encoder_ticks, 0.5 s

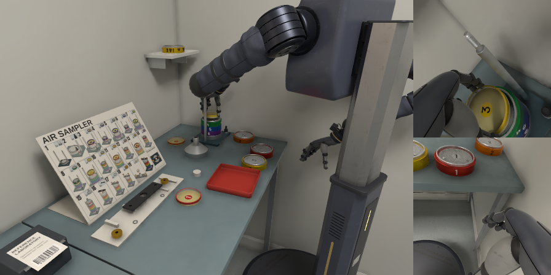R joints -57 25 -6 115 25 -18 15, 150 -201 -13, -7 37 -93, 100 -3 -8, 96, tips 15 -12 123, 21 106 124, 4 106 125, -13 107 122, -28 104 102. L joints 57 11 -77 73 22 -73 73, 623 7 145, 0 0 -100, -99 -12 0, 82, tips 15 0 124, 24 -97 125, 6 -97 125, -10 -43 56, -22 -42 51. Torso joints 844. Camera -404 827 572, 73 -56 -40, -61 -79 -1
1397,2330,1975,3356,2336,1842,2219,96,15,-12,123,21,106,124,4,106,125,-13,107,122,-28,104,102,2697,2171,1177,2881,2303,1215,2878,82,15,0,124,24,-97,125,6,-97,125,-10,-43,56,-22,-42,51,844

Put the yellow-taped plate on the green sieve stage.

1397,2330,1975,3356,2336,1842,2219,96,15,-12,123,21,106,124,4,106,125,-13,107,122,-28,104,102,2683,2164,1177,2854,2296,1242,2878,67,16,-8,124,23,-93,126,6,-94,126,-10,-43,56,-22,-42,51,844
